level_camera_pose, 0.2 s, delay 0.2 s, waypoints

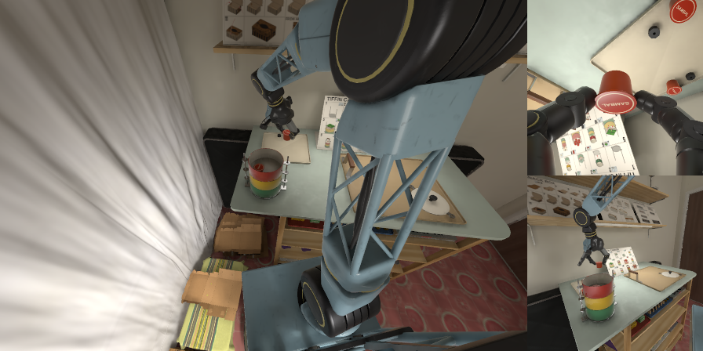R 106 462 680, 34 91 26, -62 1 79, 39, tips 0 -32 176, 30 120 161, 0 30 178, -30 117 162. Base. Camera 697, 0 74 67, 100 0 0
R527615420534591526438501579039t500500500i500500500m500500500r500500500 B500500500

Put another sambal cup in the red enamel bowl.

R513614399534591525438502579024t500508498m500488497
